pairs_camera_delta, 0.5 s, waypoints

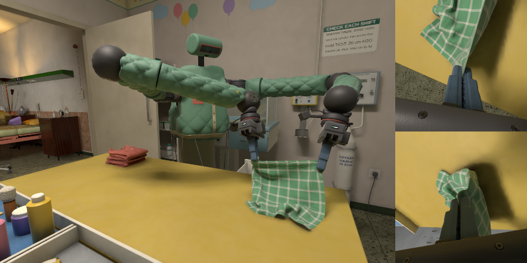R 196 88 686, 3 95 -31, 64 22 74, 2. L 364 101 590, -32 94 -7, 41 21 89, 2. Base. Camera 1143, -2 -99 -16

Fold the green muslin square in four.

R: position x=+21 y=+33 z=+43 rotation rx=-1.2 ry=+0.5 rz=+4.2 grip=-2 | L: position x=+22 y=+32 z=+41 rotation rx=-2.5 ry=-1.2 rz=+1.6 grip=-2 | base forward=+0 left=+0 turn_left=+0.0
